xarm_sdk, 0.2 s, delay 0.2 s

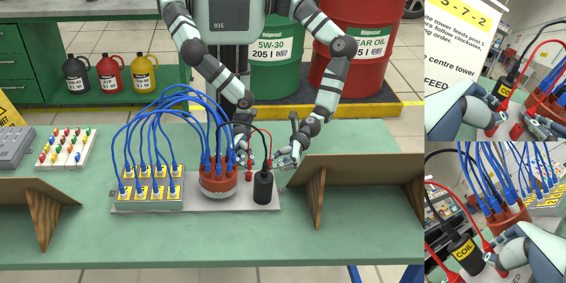R 609 53 76, 83 51 -22, 52 -85 -4, 3, tips 13 28 104, 13 50 106, 6 38 53, -8 37 47. L 612 124 76, 26 -93 -26, -96 -28 2, 4, tips 13 -27 104, 13 -49 106, 5 -38 52, -9 -36 47. Base. Camera 1471 -25 856, -78 -3 -63, -2 100 -2
right.set_servo_cartesian([609.4, 53.5, 76.2, -169.2, -77.0, 20.7])
right.set_gripper_position(37)
right.move_thumb(13.4, 27.8, 104.0)
right.move_index(13.0, 50.1, 105.5)
right.move_middle(5.8, 37.7, 52.7)
right.move_ring(-8.4, 36.6, 46.8)
left.set_servo_cartesian([611.9, 123.7, 75.8, 175.0, -74.7, -69.1])
left.set_gripper_position(43)
left.move_thumb(12.8, -26.9, 104.2)
left.move_index(13.2, -49.2, 105.5)
left.move_middle(5.3, -38.0, 52.4)
left.move_ring(-9.1, -36.3, 47.1)
base.move(0.0, 0.0, 0.0)

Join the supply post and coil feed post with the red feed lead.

right.set_servo_cartesian([608.1, 52.5, 62.7, -178.9, -75.5, 30.2])
right.set_gripper_position(0)
right.move_thumb(14.2, 37.4, 101.0)
right.move_index(15.0, 40.0, 102.6)
right.move_middle(5.8, 37.7, 52.6)
right.move_ring(-8.4, 36.7, 46.8)
left.set_servo_cartesian([611.8, 122.0, 62.8, 175.4, -75.0, -69.5])
left.set_gripper_position(0)
left.move_thumb(14.6, -38.0, 101.1)
left.move_index(15.4, -39.3, 102.5)
left.move_middle(5.2, -38.1, 52.4)
left.move_ring(-9.1, -36.4, 47.1)
base.move(-0.1, -0.1, 0.0)
